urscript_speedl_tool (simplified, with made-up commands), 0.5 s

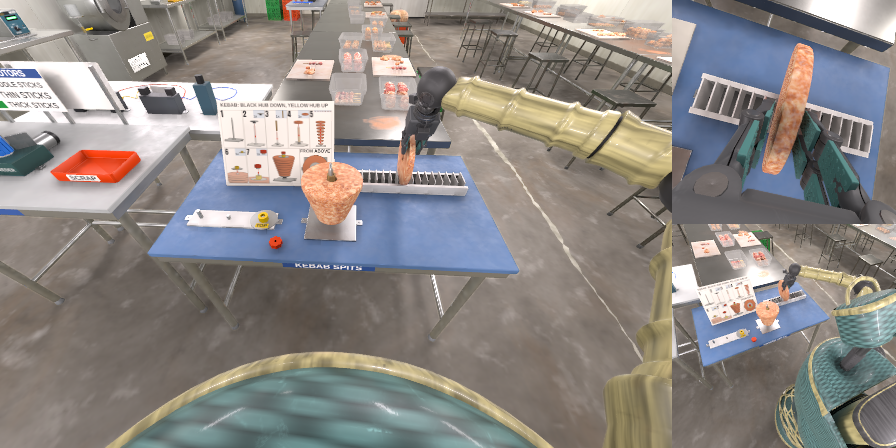R 243 419 743, 3 89 45, 100 0 -7, 33. Base. Head 6 47. Camera 1316, 0 73 68, 100 0 0

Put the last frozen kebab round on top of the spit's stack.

speedl(in_tool([0.000, 0.001, 0.001, 0.00, 0.00, 0.00]), a=5)
rq_move(255)
set_base([0.000, 0.000, 0.000])
set_head([0.00, 0.00])
